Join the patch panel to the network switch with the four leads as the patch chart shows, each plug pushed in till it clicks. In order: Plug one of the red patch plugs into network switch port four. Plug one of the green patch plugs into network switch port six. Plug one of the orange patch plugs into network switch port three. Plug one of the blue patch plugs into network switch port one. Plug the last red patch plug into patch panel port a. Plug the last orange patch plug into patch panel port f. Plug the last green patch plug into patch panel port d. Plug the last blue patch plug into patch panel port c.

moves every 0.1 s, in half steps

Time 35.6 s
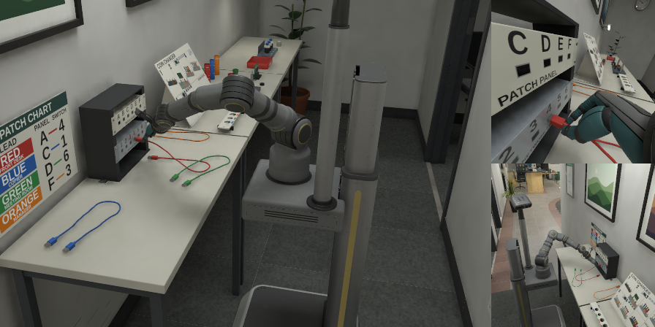C527 R413680650439578514521500598000t513531605i513549606m505537562e494612574

Rt500504499i501494498m500500499
Rt501508497i502487496m500500497
R496500502t501511495i502484494
R493500502t501512495m500500497
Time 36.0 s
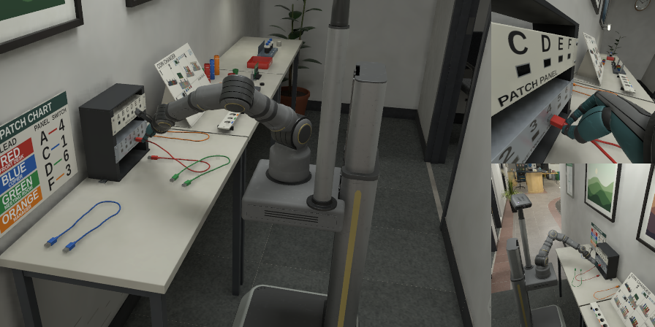C527 R413680650439578514522500598000t513532604i514546605m505537560e494612574

R490500503m500500497
R489502501
R486502502m500500497
R484502500
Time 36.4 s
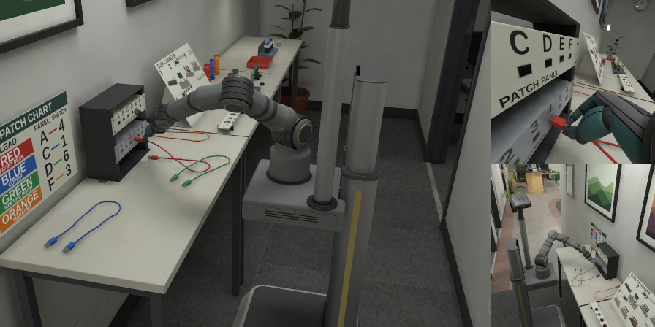C527 R412680651440579514522500598000t511532604i513546605m505537556e493612575

R482502501
R479502501m500500498
R478502503
R476502501
